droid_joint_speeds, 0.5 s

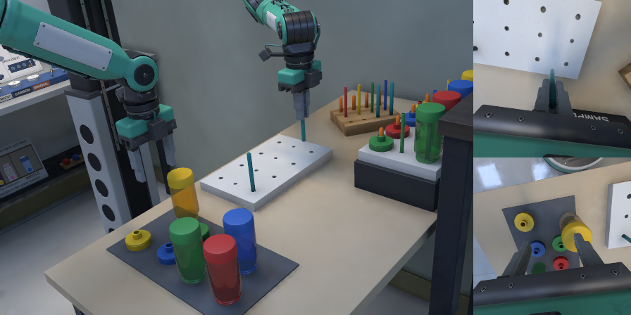R joints 70 51 -120 111 -125 55 -100, 414 -270 154, 1 0 -100, 8 100 0, 70. L joints 27 18 -48 88 32 -94 40, 533 107 147, 0 0 -100, 9 100 0, 9. Torso joints 926. Base. Camera 1153 -837 626, -60 66 -46, 78 62 -11

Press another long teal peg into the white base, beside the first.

[0.00, 0.00, 0.00, 0.00, 0.00, 0.00, 0.00, 0.36, 0.04, -0.36, -0.17, -0.26, -0.17, 0.05, 0.18, 1.00, -0.001, 0.000, 0.000, 0.000]
